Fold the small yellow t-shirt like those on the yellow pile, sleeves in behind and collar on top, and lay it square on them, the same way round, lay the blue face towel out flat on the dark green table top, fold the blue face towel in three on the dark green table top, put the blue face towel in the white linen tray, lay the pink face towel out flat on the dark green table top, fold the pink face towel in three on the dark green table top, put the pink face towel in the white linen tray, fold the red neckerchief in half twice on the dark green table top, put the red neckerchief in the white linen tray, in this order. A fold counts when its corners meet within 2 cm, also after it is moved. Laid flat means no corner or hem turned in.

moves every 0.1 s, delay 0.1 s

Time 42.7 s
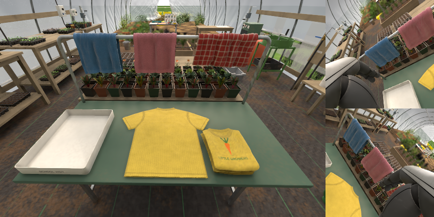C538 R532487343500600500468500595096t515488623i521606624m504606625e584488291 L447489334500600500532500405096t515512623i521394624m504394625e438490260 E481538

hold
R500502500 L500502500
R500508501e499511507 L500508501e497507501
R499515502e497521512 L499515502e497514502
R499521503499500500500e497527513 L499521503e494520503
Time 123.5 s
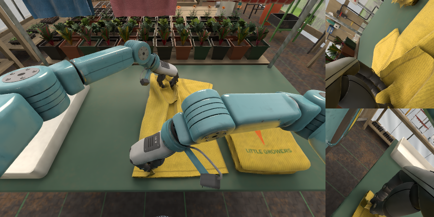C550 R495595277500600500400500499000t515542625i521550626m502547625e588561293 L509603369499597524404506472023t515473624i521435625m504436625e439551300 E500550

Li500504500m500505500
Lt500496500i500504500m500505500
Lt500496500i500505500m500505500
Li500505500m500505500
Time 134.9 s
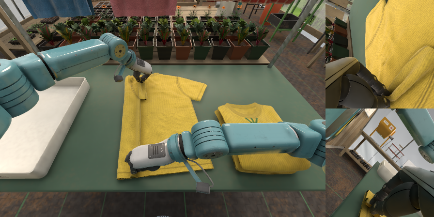C550 R484603278458591499410458495000t515542625i521550625m502547625e598573283 L478602376476591534406487467000t514462625i522451625m505451627e424546298 E500550

R503495500501499497500t500488499i499509499m501516500 L503496500500500499500t502508499i501486500m499485500
R503494501500500497500t500485499i499517500 L503494500500500498500t504511500i503484501m500487499
R503494501500500497500t501484500i498515499m501514500 L503494500500500498500t503513500i502486499m500489499
R503495501500500497500t500493500i500508500m501506500 L503494500500500498500t501506501i500494500m500496500
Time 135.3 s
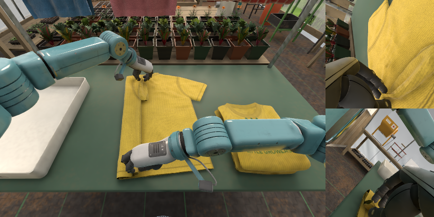C550 R486601278461592500408461494015t515532624i521562625m504562625e598571284 L480600376477591534406489467017t515469624i521436626m504437626e425545298 E500550

R503495500500500497500t500499500i500501500e499491505 L503495499i500500499m500499500
R502495500500500498500m500499501e500491504 L502495499500500499500i500502500
R502495500500500498500e500494503 L503495499500500499500
R502497500i500499500e500496502 L503496500500500499500
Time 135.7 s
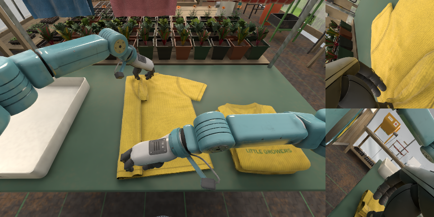C550 R487599278464593500407464494023t515528624i521566625m504566625e598568286 L481598376479592534406491467023t516473625i521434625m504434625e424545298 E500550

R501498501500500499500 L502498500500500499500
R501499501
hold
hold
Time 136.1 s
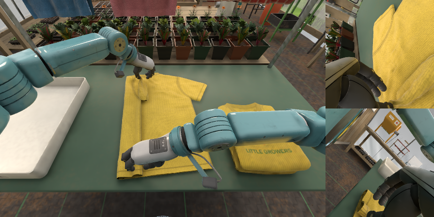C550 R488598278466594500406466494022t515528624i521565625m504565626e598566286 L482597376480592534406492467023t516472625i522435625m504434625e424544298 E500550

hold
B501504501
B504516502
B509530502
B511538503
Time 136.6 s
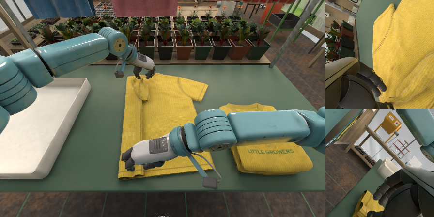C550 R487598278465594500406465494022t515528624i521565625m504565626e597566286 L481597376480592534406491467023t516472625i522435625m504434625e423544298 E500550

B510534503
B506521502
R502499499
hold
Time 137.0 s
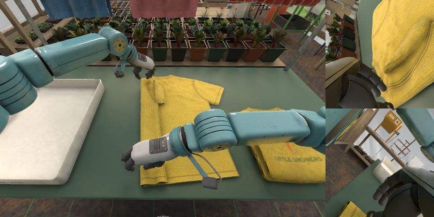C550 R488598278466594500406466494022t515528624i521565625m504565626e599566286 L482597376480592534406492467023t516472625i522435625m504434625e425544298 E500550

hold
hold
hold
hold
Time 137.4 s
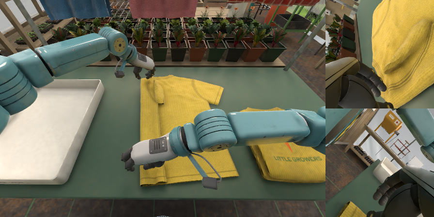C550 R488598278466594500406466494022t515528624i521565625m504565626e598566286 L482597376480592534406492467023t516472625i522435625m504434625e424544298 E500550

R511496500500501499500 L500495499
R522491501500501497500 L500491499499500499500
R534487503500502496500 L500485496498501497500
R542484506499502495500 L499483493497501497500
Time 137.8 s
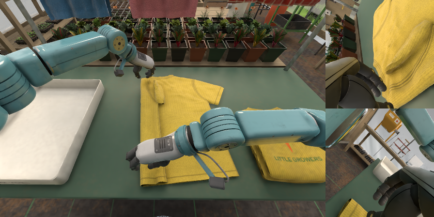C550 R492596278467595500406467495022t515528624i521565625m504565626e602564285 L482595376481592533406492467023t516472625i522435625m504434625e424544298 E500550

R545483509499502494500 L498482489498501497500
R545484511499503494500 L499482485498501497500
R545486514499503494500 L499484481497501497500
R545487517499503493500 L500487479497501497500
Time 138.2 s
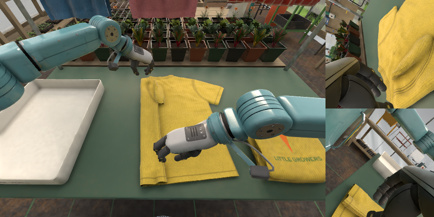C550 R511589282475597501403475499022t515528624i521565625m504565626e618553276 L481588371485594531405495469023t516472625i522435625m504434625e419541297 E500550

R544489519499503493500 L500490476497500496500
R543491521499503493500 L500492474497501496500e481495492
R542495524499504494500 L502495469496502497500e482495492
R541497527499505495500 L505499465494503498500e485498492
